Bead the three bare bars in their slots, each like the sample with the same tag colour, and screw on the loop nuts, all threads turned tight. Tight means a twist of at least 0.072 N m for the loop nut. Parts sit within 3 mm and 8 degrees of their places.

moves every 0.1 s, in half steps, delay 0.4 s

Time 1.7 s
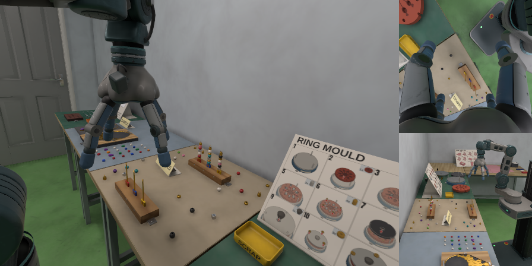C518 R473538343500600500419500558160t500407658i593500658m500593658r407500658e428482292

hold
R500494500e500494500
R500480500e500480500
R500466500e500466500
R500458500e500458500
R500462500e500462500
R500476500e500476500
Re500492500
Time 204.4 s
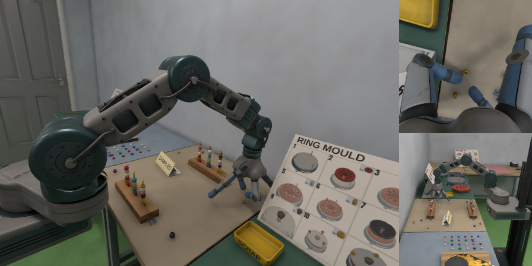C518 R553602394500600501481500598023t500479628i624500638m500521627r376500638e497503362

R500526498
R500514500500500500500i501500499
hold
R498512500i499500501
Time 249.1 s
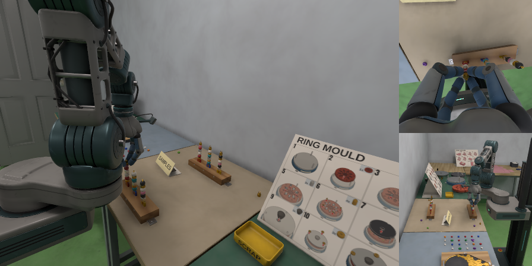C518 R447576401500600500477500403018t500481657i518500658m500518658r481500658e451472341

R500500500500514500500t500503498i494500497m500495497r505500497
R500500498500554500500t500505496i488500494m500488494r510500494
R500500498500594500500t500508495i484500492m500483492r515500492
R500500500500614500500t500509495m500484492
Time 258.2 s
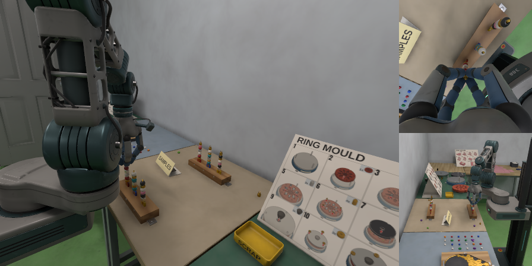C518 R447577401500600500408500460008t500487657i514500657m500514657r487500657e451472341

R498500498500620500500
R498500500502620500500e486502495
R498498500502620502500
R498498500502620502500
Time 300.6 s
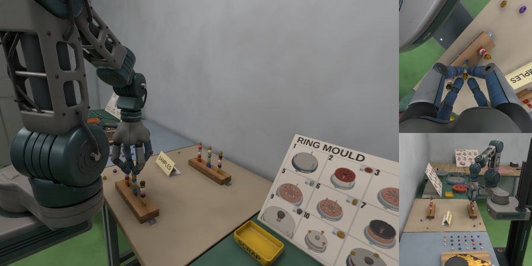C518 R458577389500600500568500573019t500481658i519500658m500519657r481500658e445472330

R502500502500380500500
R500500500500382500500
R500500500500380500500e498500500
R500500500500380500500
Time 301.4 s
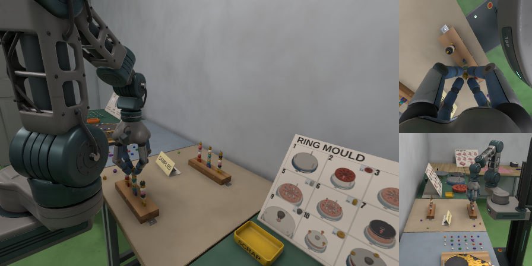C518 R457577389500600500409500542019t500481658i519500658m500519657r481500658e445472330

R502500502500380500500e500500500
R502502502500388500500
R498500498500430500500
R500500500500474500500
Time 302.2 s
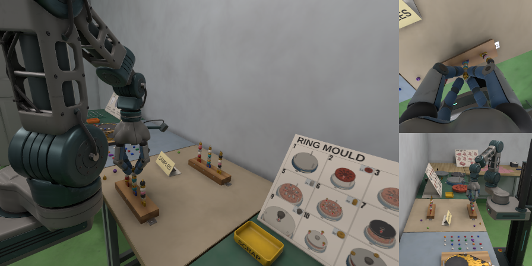C518 R457577389500600500454500411019t500481658i519500658m500519657r481500658e446472330

Rt500505500i494500500r505500500
R500500500500502500500t500505500i500500499m500495500r506500500
R500500500500504500500t500500499m500498500r506500500
R500500500500514500500t500503498i495500497m500497498r503500498
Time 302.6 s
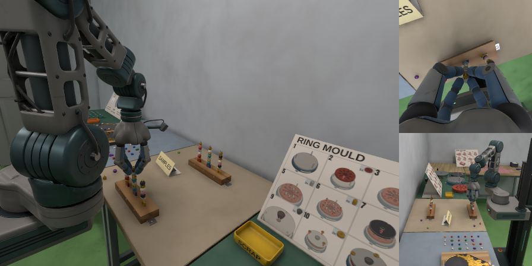C518 R457577389500600500455500411017t500482658i518500658m500518657r482500658e446472330

R500500500500552500500t500506496i489500495m500492495r507500495
R500500500500594500500t500508497i487500495m500490495r509500494
R500500500500616500500t500507497m500490495r510500494
R500498500500620500500t500508496i487500494m500489494r512500494e488500501
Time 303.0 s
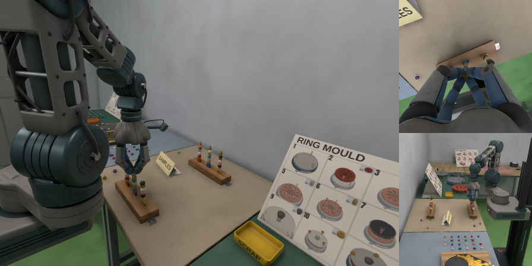C518 R457576389500600500453500412010t500486658i516500658m500515658r487500659e446472330

R500498500500622500500t500509495i486500493m500488493r513500493
R498500500500622500500i485500493m500487493
R500500500500620500500
R498498500500620500500i486500493
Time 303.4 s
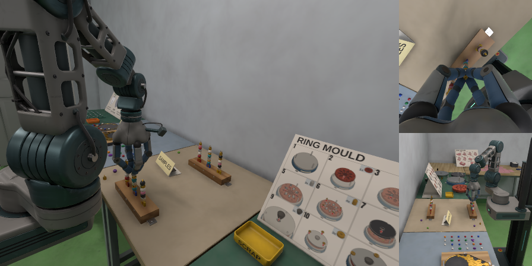C518 R457577389500600500412500452008t500487657i514500657m500514657r487500657e445472330

R498498500500620500500r514500492e486502501
R500500500500620500500
R498498500502620500500
R500498500502620500500e504498496
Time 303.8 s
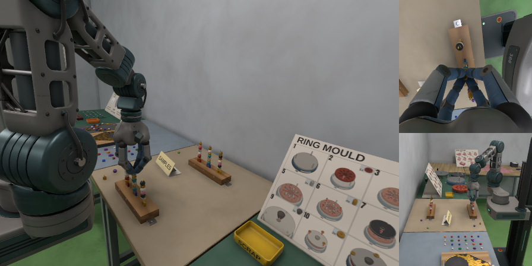C518 R458577389500600500408500539008t500487657i513500658m500513657r487500657e443472330

R500498500502620502500
R500500502500620502500
R498498500500622500500
R498498500500620500500e504500498
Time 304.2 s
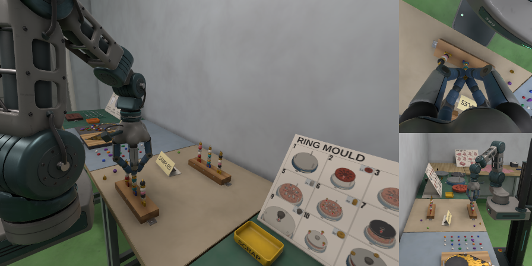C518 R458577389501600500472500596008t500487657i513500658m500513657r487500657e441472330

R500498500500620500500
R500498502500620500500
R498498500500622500500e500500498
R500498500502620500500
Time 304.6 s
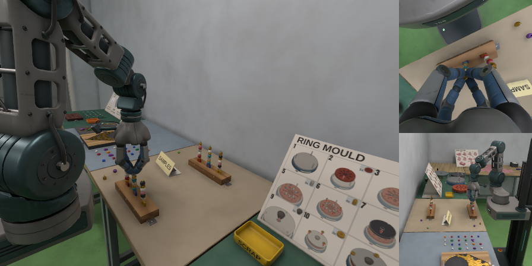C518 R457577389500600500566500575008t500487657i513500658m500514657r487500657e441472330

R500498502502620500500
R498498500500620500500e500500500
R500498500500620500500
R500498500500620500500e502498498
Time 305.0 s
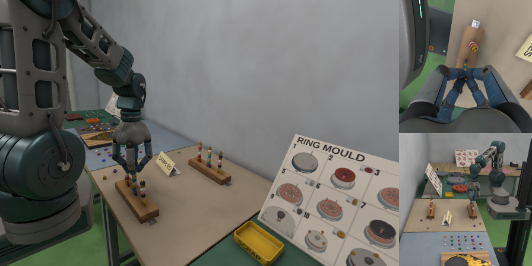C518 R457577389500600500600500507008t500487657i513500658m500514657r487500657e441472331

R498498500500622500500
R500498500500612500500
R500498500500570500500
R500498500500526500500
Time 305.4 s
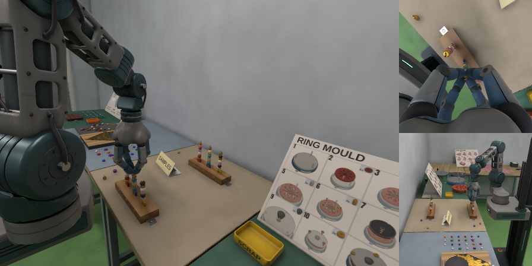C518 R457577389500600500560500420008t500487657i513500658m500514657r487500657e441472330

hold
R500498500500500500500t500505498i490500495m500491496r510500495
hold
Rt500504498i492500496m500493496r507500496
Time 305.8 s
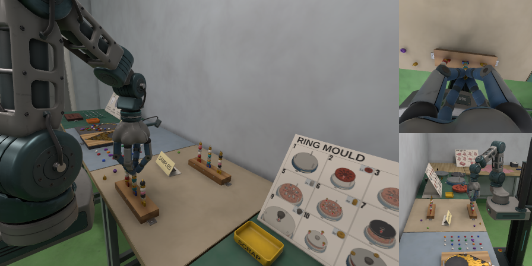C518 R457577389500600500501500400008t500487657i514500658m500514657r487500657e441473331

Rt500502499i497500499m500498499r503500499
R500498500500498500500t500499500i501500500m500501500r499500500
R500500500500494500500t500497500i503500500m500503500r497500500
R500502500500482500500t500496499i504500499m500504499r496500499
R500502500500444500500
R500500500500404500500t500498500i503500500m500501500
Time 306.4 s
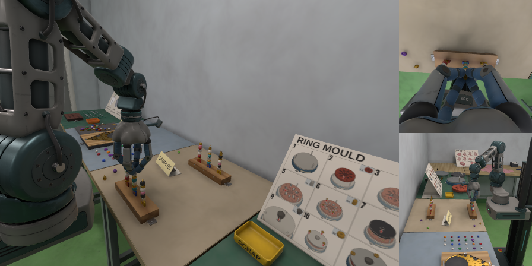C518 R457577389500600500499500400009t500486658i514500658m500514657r486500658e441473331

R500500500500384500500m500501500
R500500500500380500500m500500501
R500500500500380500500r499500501
R500500500500380500500
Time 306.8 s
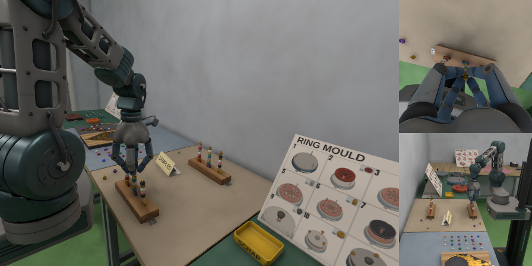C518 R457577389500600500538500408017t500482657i518500657m500518657r482500657e442472331

R500500500500380500500
R500500500500380500500
R500500500498380500500
R500500502500380498500
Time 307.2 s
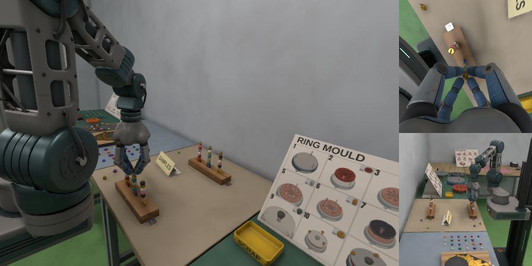C518 R457577389500600500592500461018t500482657i519500658m500518658r482500657e444472330

R500500502500380498500e494500502
R500500500498380500500
R498498498498380500500
R500500502500378500500e498500498
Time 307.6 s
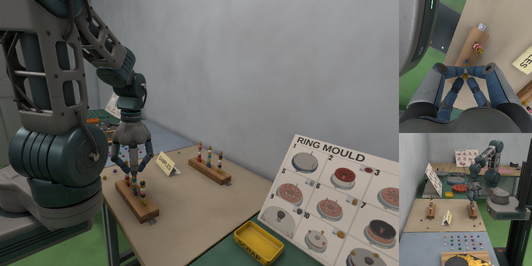C518 R457577389500600500588500547018t500482657i519500658m500518658r481500658e446472330

R500500500500380500500
R498500498500380500500
R502500502500380500500e498500500
R502500500500380498500
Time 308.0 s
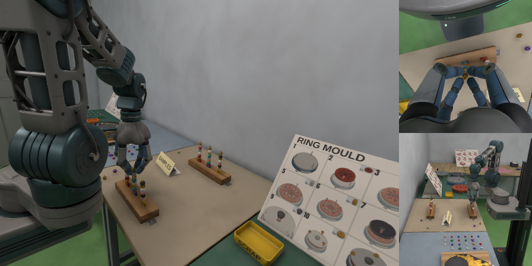C518 R457577389500600500519500598018t500482657i519500658m500518658r481500658e446472330

R498498498500380498500
R500500502500380500500e498500502
R500502502498380500500
R498500498500380498500e496500500
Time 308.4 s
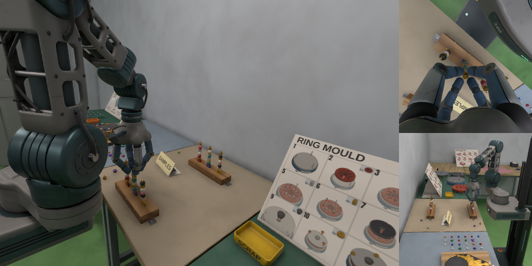C518 R457577389500600500428500569018t500482657i519500658m500518658r481500658e445472330

R502500500500380500500
R500500500500380500500
R500498500500380500500
R500500500500388500500
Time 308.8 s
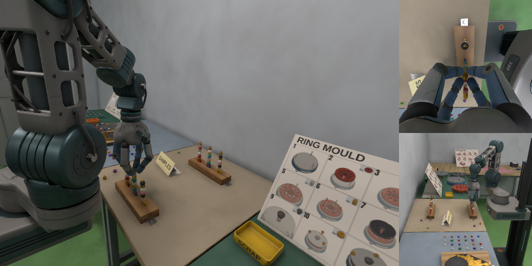C518 R457577389500600500400500499018t500482657i519500658m500518658r481500658e445472330

R500500500500428500500e496500500
R500500500
hold
hold
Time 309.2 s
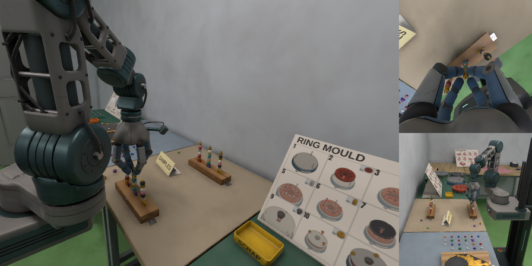C518 R457577389500600500437500422018t500482657i519500658m500518658r481500658e446472330

R500500500500500500500
hold
R500500500t500505500i494500500m500495500r506500500
R500500500500502500500
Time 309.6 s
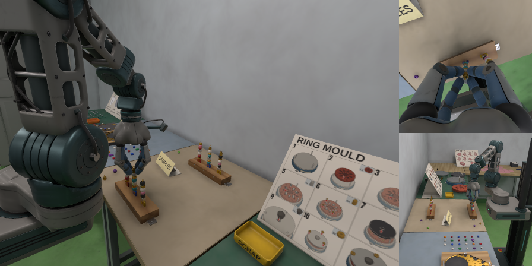C518 R457577389500600500455500411018t500482657i519500658m500518658r481500658e446472330

R500500500t500505500i494500500m500494500r506500500
R500500500500502500500t500501500i499500500m500494500r506500500
R500500500500504500500i497500499m500498499r503500499
R500500500500504500500t500505498i491500496m500493496r507500496
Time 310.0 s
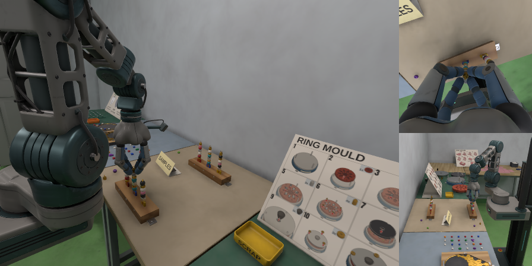C518 R457577389500600500455500410013t500484657i517500658m500516658r483500658e446472330

R500500500500530500500t500508496i486500493m500488493r512500493
R500500500500576500500i488500494m500490494r510500494
R500500500500608500500m500489494r511500494
R500500500500620500500t500507496i487500493m500488493r512500493
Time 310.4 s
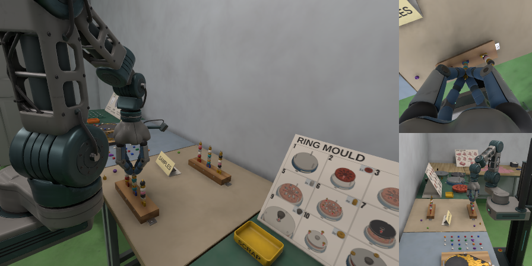C518 R457577389500600500453500412010t500485658i515500659m500514659r487500659e446472330

R500500500500622500500t500508496i486500492m500487493r513500493
R500500500500620500500t500509495i485500491r514500492e488500503
R500498500500620500500i486500492
R498498500500620500500
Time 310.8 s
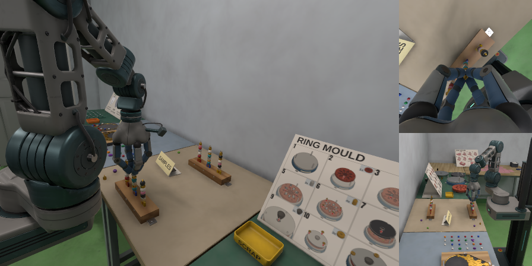C518 R457577389500600500407500462008t500486657i514500658m500513657r487500658e445472330

R500500500500620500500m500487493
R500498500502622500500
R498498500502622500500
R498498500500620502500
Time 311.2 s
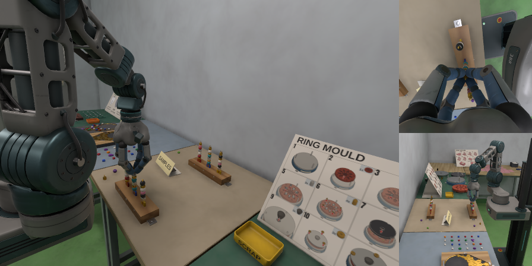C518 R457577389500600500408500538007t500487657i514500658m500513657r487500658e443472330

R498498500500620502500
R498498500500620500500
R498498500500620500500e502498498
R498498500502620500500
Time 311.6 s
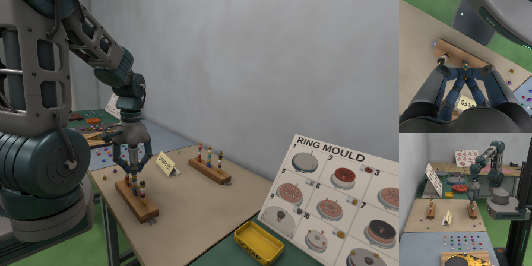C518 R458577389500600500483500598007t500487657i514500658m500513657r487500658e442472330

R500498502502620500500
R498498500502620500500e502500500
R500498502500620502500
R500498502500620502500
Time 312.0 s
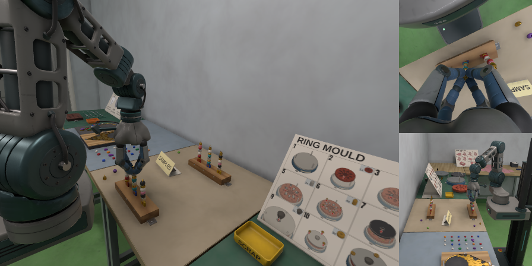C518 R458577389501600500557500582007t500487657i514500657m500513657r487500658e441472331

R498498500502622500500e500500498
R500498500502622500500
R500498502500620500500
R498498502500620500500e504500498
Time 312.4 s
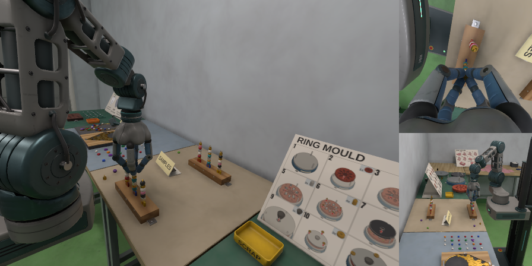C518 R458577389500600499600500508007t500487657i514500657m500513657r487500658e441472331

R500498502500620500500
R500498502500620500500
R498498500502596498500
R500498500502548500500t500508496m500486492
